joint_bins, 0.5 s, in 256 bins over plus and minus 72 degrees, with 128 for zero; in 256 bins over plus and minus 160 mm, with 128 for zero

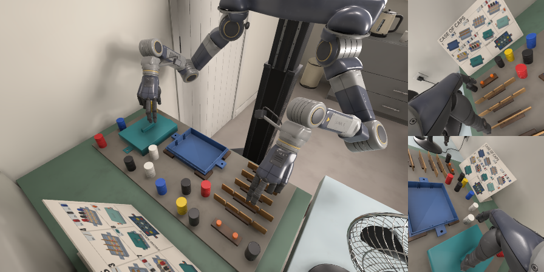R joints 56 44 -46 98 55 -93 -25, 497 -276 171, 0 -1 -100, 82 58 0, 96, tips 15 -12 123, 23 106 124, 6 106 125, -10 40 66, -21 39 59. L joints 51 53 -68 102 34 -84 33, 537 217 159, 0 0 -100, -100 0 0, 96, tips 15 11 123, 23 -104 125, 6 -105 125, -10 -40 67, -22 -39 60. Torso joints 598. Base. Camera 888 269 656, -57 -43 -70, -62 79 2

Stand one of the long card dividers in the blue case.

128 128 128 128 128 128 128 255 128 128 128 128 128 128 128 128 128 128 128 128 128 128 128 129 124 125 127 125 131 127 141 128 111 129 128 144 128 128 145 128 128 128 128 128 128 128 128 128 128 128
